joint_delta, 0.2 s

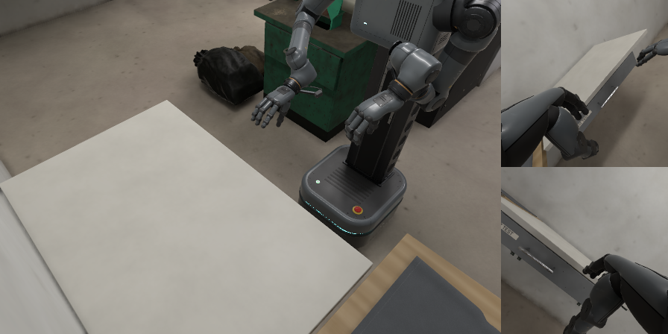R joints -19 42 -23 130 153 39 -120, 465 -165 120, 55 2 -83, 83 3 55, 96, tips 17 -11 122, 29 102 125, 6 105 125, -18 105 121. L joints -8 -7 -19 144 -4 -96 -9, 430 149 263, 9 -4 -99, -94 33 -10, 51, tips 17 -13 124, 27 -80 125, 6 -80 125, -16 -80 121. Torso joints 637. Base. Camera 1177 484 953, -46 -49 -74, -72 69 0

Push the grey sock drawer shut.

done
